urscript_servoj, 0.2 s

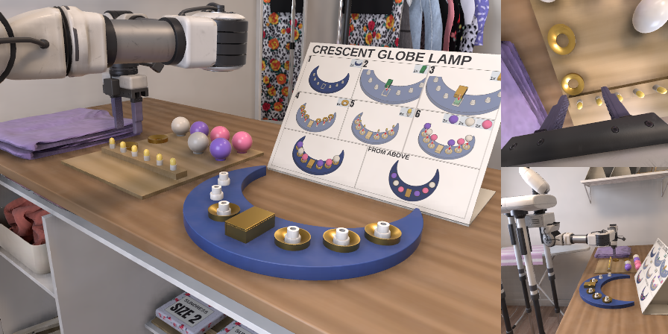R joints 14 88 -89 101 -92 92 86, 649 304 72, -1 -1 -100, 3 -100 1, 62. Torso joints 618. Base. Camera 72 -578 337, 71 61 -34, 66 -75 1
servoj([0.2441, 1.5323, -1.5471, 1.7689, -1.5988, 1.6084, 1.4972])
rq_move(112)
set_torso([0.618])
set_base([0.000, 0.000, 0.0000])

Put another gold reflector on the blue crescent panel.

servoj([0.1842, 1.5127, -1.5726, 1.6979, -1.6281, 1.5782, 1.4868])
set_base([0.000, 0.000, 0.0001])
